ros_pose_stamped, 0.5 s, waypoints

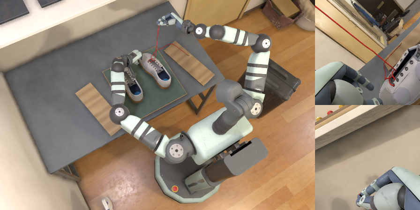R 607 -23 1211, 35 90 -26, 93 -36 0, 0, tips 12 36 105, 15 42 105, 5 37 54, -9 35 48. L 621 73 918, 7 -28 -96, -34 90 -29, 9, tips 13 -24 105, 13 -55 106, 5 -37 62, -8 -34 55. Base. Camera -35 455 2260, 26 -23 -94, -52 -85 6
right_pose: {position: {x: 0.6069, y: -0.0230, z: 1.2108}, orientation: {x: -0.656, y: -0.447, z: -0.501, w: 0.344}}
right_gripper: {position: 0.0000}
right_thumb: {thumb_x: 0.0118, thumb_y: 0.0358, thumb_z: 0.1052}
right_index: {index_x: 0.0151, index_y: 0.0424, index_z: 0.1054}
right_middle: {middle_x: 0.0052, middle_y: 0.0370, middle_z: 0.0543}
right_ring: {ring_x: -0.0087, ring_y: 0.0354, ring_z: 0.0483}
left_pose: {position: {x: 0.6211, y: 0.0727, z: 0.9185}, orientation: {x: -0.174, y: 0.974, z: -0.147, w: 0.011}}
left_gripper: {position: 0.0088}
left_thumb: {thumb_x: 0.0126, thumb_y: -0.0242, thumb_z: 0.1046}
left_index: {index_x: 0.0131, index_y: -0.0548, index_z: 0.1058}
left_middle: {middle_x: 0.0051, middle_y: -0.0366, middle_z: 0.0624}
left_ring: {ring_x: -0.0083, ring_y: -0.0336, ring_z: 0.0551}
base: {forward: 0.0000, left: 0.0000, turn_left: 0.000}

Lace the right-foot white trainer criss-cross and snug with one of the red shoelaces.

right_pose: {position: {x: 0.6127, y: -0.0284, z: 1.2132}, orientation: {x: -0.656, y: -0.447, z: -0.501, w: 0.344}}
right_thumb: {thumb_x: 0.0129, thumb_y: 0.0456, thumb_z: 0.1021}
right_index: {index_x: 0.0155, index_y: 0.0332, index_z: 0.1023}
right_middle: {middle_x: 0.0052, middle_y: 0.0370, middle_z: 0.0542}
right_ring: {ring_x: -0.0087, ring_y: 0.0355, ring_z: 0.0491}
left_pose: {position: {x: 0.6208, y: 0.0729, z: 0.9189}, orientation: {x: -0.174, y: 0.974, z: -0.147, w: 0.011}}
left_gripper: {position: 0.0087}
left_thumb: {thumb_x: 0.0126, thumb_y: -0.0244, thumb_z: 0.1045}
left_index: {index_x: 0.0130, index_y: -0.0546, index_z: 0.1058}
left_middle: {middle_x: 0.0050, middle_y: -0.0367, middle_z: 0.0625}
left_ring: {ring_x: -0.0082, ring_y: -0.0336, ring_z: 0.0552}
base: {forward: -0.0001, left: 0.0001, turn_left: 0.000}
